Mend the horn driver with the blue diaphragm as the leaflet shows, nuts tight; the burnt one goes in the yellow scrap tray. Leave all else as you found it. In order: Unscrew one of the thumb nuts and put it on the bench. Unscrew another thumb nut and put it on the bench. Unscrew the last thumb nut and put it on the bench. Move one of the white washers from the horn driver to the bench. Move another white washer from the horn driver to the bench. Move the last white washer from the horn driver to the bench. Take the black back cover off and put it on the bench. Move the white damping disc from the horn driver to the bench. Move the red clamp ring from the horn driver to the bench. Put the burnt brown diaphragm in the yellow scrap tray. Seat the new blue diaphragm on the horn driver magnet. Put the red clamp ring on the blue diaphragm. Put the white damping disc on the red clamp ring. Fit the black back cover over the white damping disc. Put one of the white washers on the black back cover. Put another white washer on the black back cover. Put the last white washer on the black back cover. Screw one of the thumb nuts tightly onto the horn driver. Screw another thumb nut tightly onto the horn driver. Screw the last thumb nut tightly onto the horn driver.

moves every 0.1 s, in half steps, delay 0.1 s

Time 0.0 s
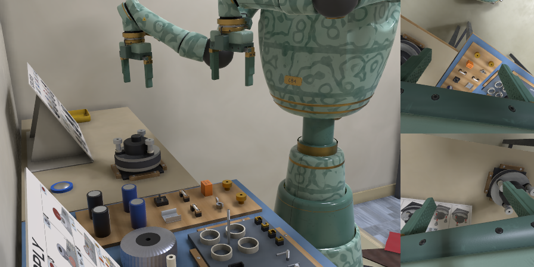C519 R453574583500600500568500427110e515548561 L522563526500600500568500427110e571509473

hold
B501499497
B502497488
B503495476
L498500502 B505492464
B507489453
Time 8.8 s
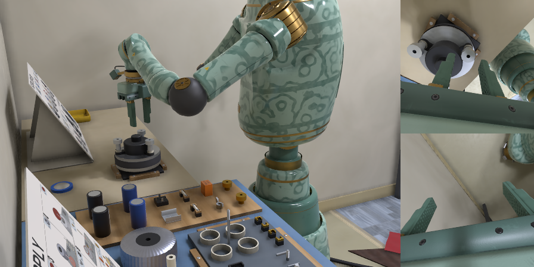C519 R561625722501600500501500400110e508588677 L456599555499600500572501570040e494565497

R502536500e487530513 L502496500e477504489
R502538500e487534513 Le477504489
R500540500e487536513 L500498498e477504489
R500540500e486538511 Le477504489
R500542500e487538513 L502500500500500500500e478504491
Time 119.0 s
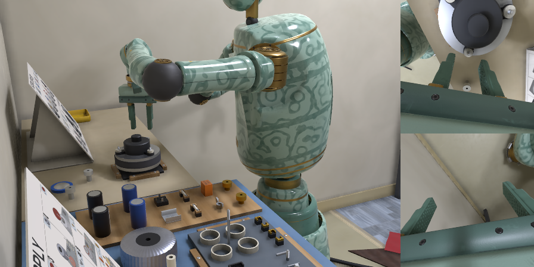C519 R561650722501600500501500400110e500609687 L457603556499600499401499515040e481552488

hold
L500516500500500500494
L498532500
L498538500
L500532500
L502526500
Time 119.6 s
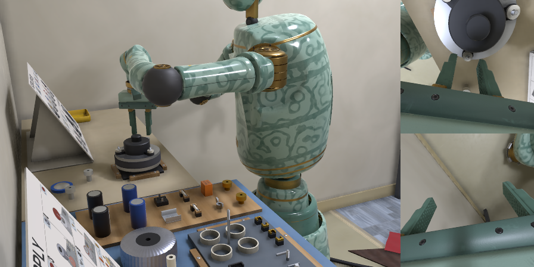C519 R561650722501600500501500400110e500609687 L456609556500600499401500515034e481557488

L500520500
L500512500
hold
hold
hold
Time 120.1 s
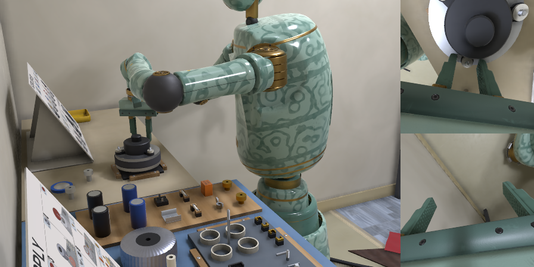C519 R561650722501600500501500400110e500609687 L456612556499600499401500515034e481559488

L502500500500500500466
hold
hold
hold
L500484500
L500458500
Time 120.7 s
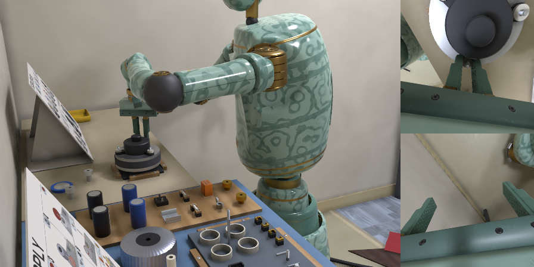C519 R561650722501600500501500400110e500609687 L456613556499600499401500515016e481559488

L509442482
L526444449500498500500
L540458420
L548476406500498498500
L552496402500496498500
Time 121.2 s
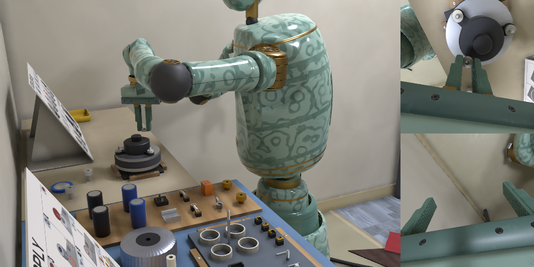C519 R561650722501600500501500400110e500609687 L462600544499600500401499514016e492551475

L552510400
L550530406498498498500
L544554418498498498500
L533574434498496498500
L524588455500496500500
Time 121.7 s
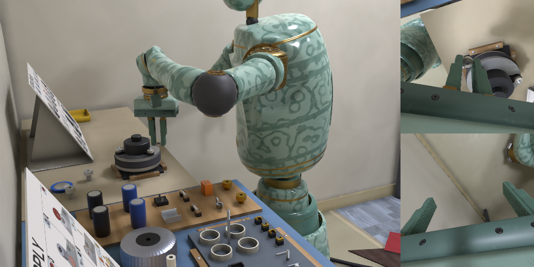C519 R561650722501600500501500400110e500609687 L474608520500600500401500511016e516557459

L515586473
L507574488500498500500
L504556494
L502538498500498502500
L502522500500498502500
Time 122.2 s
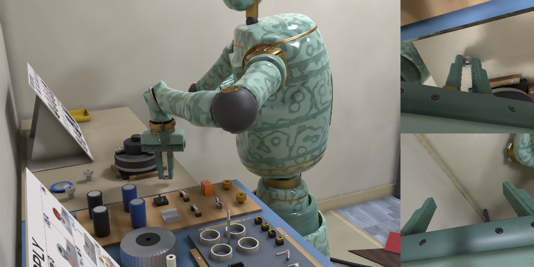C519 R561650722501600500501500400110e500609687 L477627515500600500400500509016e520563458

hold
L500502500
hold
hold
L502500500500500500518
hold
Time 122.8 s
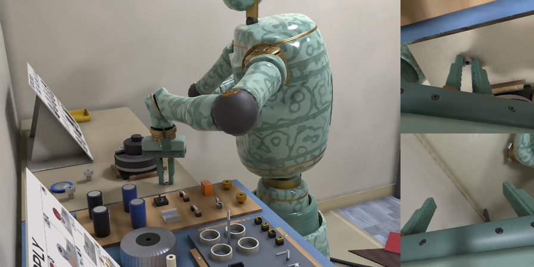C519 R561650722501600500501500400110e500609687 L477629515499600500400500508016e520564458

hold
hold
L500488500
L500468500
L498442500500512500500
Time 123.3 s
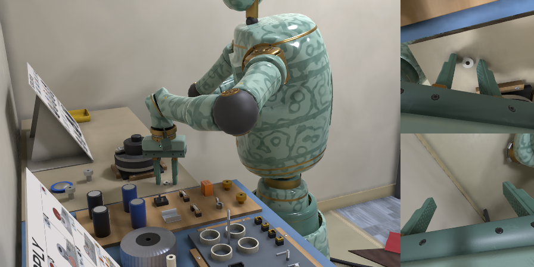C519 R561650722501600500501500400110e500609687 L477628515500600500400500508034e520563458

L494418504500530500500
L483406513500546500500
L467410521500550500500
L447424532500550498500
L432446543498552498500e418478542
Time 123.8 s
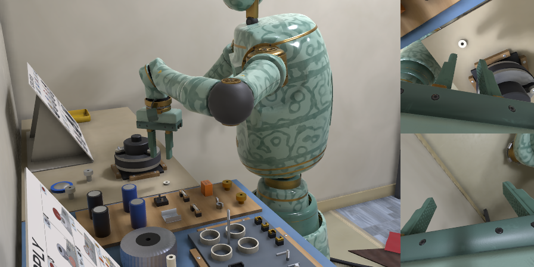C519 R561650722501600500501500400110e500609687 L472606518499600500408499539034e512557461

L420466554498552500500
L416484556500550500500
L418498554502550500500
L424504549502550502500
L436508543500552502500
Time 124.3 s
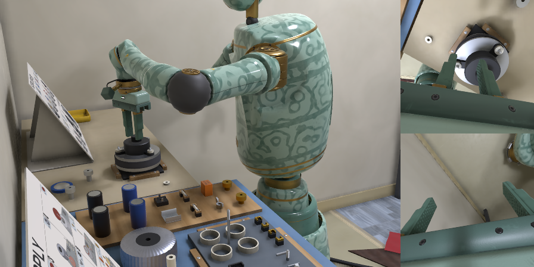C519 R561650722501600500501500400110e500609687 L451600531501600500436501577034e492557476

L451512534500552502500
L467512521500540502500
hold
hold
L500500500500500502500
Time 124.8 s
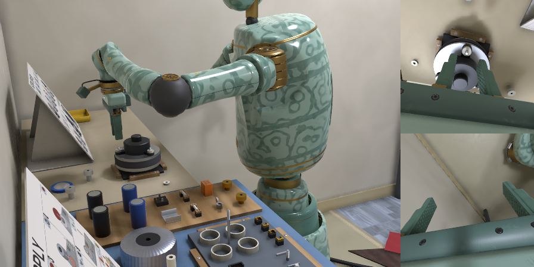C519 R561650722501600500501500400110e500609687 L442602538500600499463501593034e486560482

L500500500
L500510498
L502526496
L502534498
L502534500
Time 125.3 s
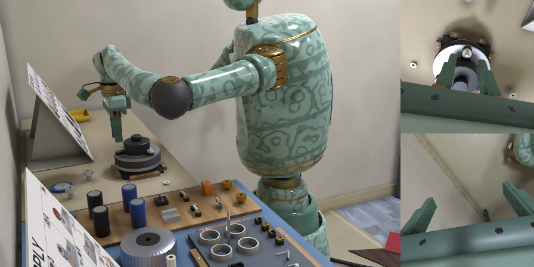C519 R561650722501600500501500400110e500609687 L442606537500600499463501593034e486563482

L502528500
L502522500
L500514500
L500508500
hold
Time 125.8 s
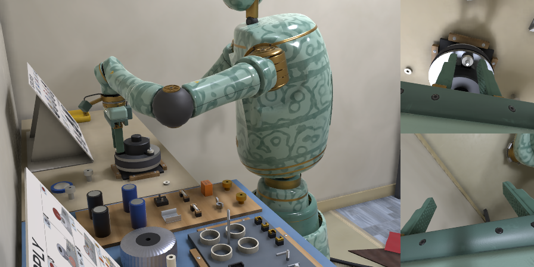C519 R561650722501600500501500400110e500609687 L442612537500600499463501593034e487566482

hold
L502498500
L502498500500500500466
hold
hold
